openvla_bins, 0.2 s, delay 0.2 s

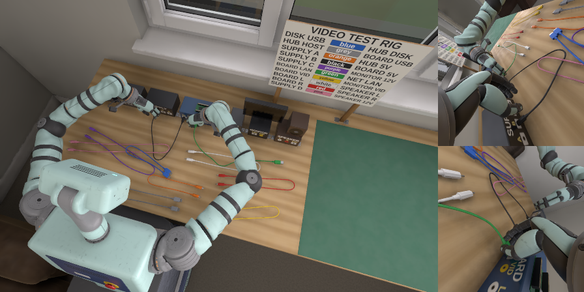R -102 -96 1118, -2 15 99, -100 -6 -1, 7, tips 16 30 104, 21 50 105, 5 51 106. L -292 -134 1075, 3 32 95, -97 -24 11, 21, tips 13 -22 104, 20 -55 105, 6 -56 105. Base. Camera 1792, -1 -38 -93

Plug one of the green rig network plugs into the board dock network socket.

130 127 128 128 128 128 0 128 128 128 128 128 128 128 128 128 128 128 128 128 128 128 65 128 128 128 128 128 128 128 128 128 128 128 128
